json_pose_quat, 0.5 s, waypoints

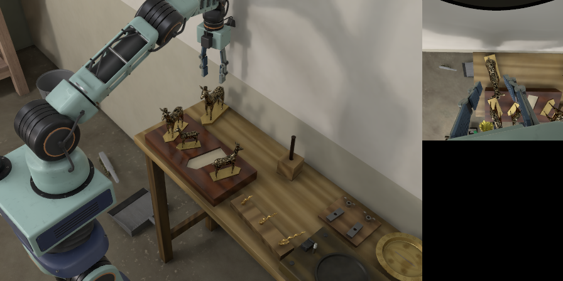R 684 124 187, 0 0 -100, 17 -98 0, 61. Base. Camera -243 -759 1081, 52 50 -69, 69 -72 0
{"arm": {"position": [0.684, 0.124, 0.187], "rotation": [0.000, -0.996, -0.088, 0.002], "gripper": 0.061}, "base": [0.000, 0.000, 0.000]}

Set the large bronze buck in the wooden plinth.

{"arm": {"position": [0.684, 0.123, 0.094], "rotation": [-0.002, -0.996, -0.086, -0.001]}}
